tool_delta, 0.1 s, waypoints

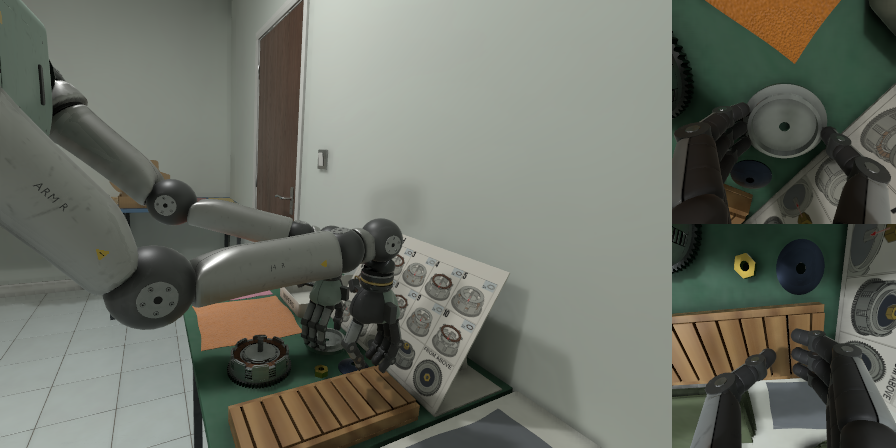R 87 371 586, -1 100 0, 88 1 47, 17, tips 0 -18 145, 23 17 147, 0 17 146, -23 17 147. L 5 430 780, 1 100 0, 53 0 85, 86, tips 0 53 145, 23 -47 147, 0 -51 147, -23 -47 147. Base. Camera 458, 1 19 98, 100 -7 0

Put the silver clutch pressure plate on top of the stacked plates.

R500500499500501500501t500499500i500500500m500500501r500500500 L500499501500500500482t500489500i500506500m500504500r500505499 B500500500
